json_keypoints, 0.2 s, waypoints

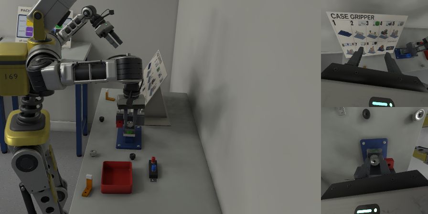R 384 -85 109, 0 0 -100, -100 4 0, 26. L 393 354 329, 66 -34 -67, -46 -89 0, 62. Base. Camera 99 -1420 821, 27 87 -42, 96 -26 8
{"right": {"points": [383.7, -85.2, 229.4, 407.0, -85.9, 109.4, 360.6, -84.3, 109.4]}, "left": {"points": [313.7, 395.6, 409.3, 374.0, 317.9, 329.2, 411.9, 391.1, 329.1]}, "base": [0.0, 0.0, 0.000]}

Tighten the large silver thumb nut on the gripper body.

{"right": {"points": [383.2, -86.1, 230.1, 392.3, -90.8, 110.1, 374.3, -81.2, 110.1]}, "left": {"points": [313.7, 395.7, 409.3, 373.8, 317.8, 329.1, 411.9, 390.8, 329.1]}}
